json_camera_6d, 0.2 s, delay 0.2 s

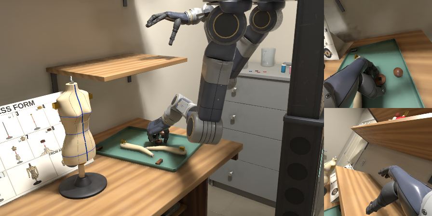R -7 -310 1311, -59 80 -3, -76 -57 -31, 96, tips 15 -12 123, 21 106 124, 4 106 125, -13 107 122, -28 104 102. L -16 140 1367, 8 80 60, 98 3 -17, 26, tips 16 -18 124, 15 -74 125, 6 -44 74, -10 -40 66, -21 -39 60. Base. Camera 560, -3 -95 -30
{"right": {"position": [-0.007, -0.310, 1.311], "rotation": [0.266, 0.161, -0.950, -0.758, -0.573, -0.310], "gripper": 0.096, "thumb": [0.015, -0.012, 0.123], "index": [0.021, 0.106, 0.124], "middle": [0.004, 0.106, 0.125], "ring": [-0.013, 0.107, 0.122], "little": [-0.028, 0.104, 0.102]}, "left": {"position": [-0.016, 0.140, 1.367], "rotation": [0.153, -0.604, 0.782, 0.985, 0.025, -0.173], "gripper": 0.026, "thumb": [0.016, -0.018, 0.124], "index": [0.015, -0.074, 0.125], "middle": [0.006, -0.044, 0.074], "ring": [-0.010, -0.040, 0.066], "little": [-0.021, -0.039, 0.060]}, "base": [0.000, 0.000, 0.000]}

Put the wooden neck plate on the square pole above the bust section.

{"right": {"position": [-0.007, -0.310, 1.311], "rotation": [0.266, 0.162, -0.950, -0.758, -0.573, -0.310], "gripper": 0.096, "thumb": [0.015, -0.012, 0.123], "index": [0.021, 0.106, 0.124], "middle": [0.004, 0.106, 0.125], "ring": [-0.013, 0.107, 0.122], "little": [-0.028, 0.104, 0.102]}, "left": {"position": [-0.016, 0.141, 1.367], "rotation": [0.153, -0.604, 0.782, 0.985, 0.026, -0.173], "gripper": 0.016, "thumb": [0.015, -0.025, 0.124], "index": [0.015, -0.065, 0.126], "middle": [0.006, -0.043, 0.074], "ring": [-0.010, -0.040, 0.066], "little": [-0.021, -0.039, 0.059]}, "base": [0.000, 0.000, 0.000]}
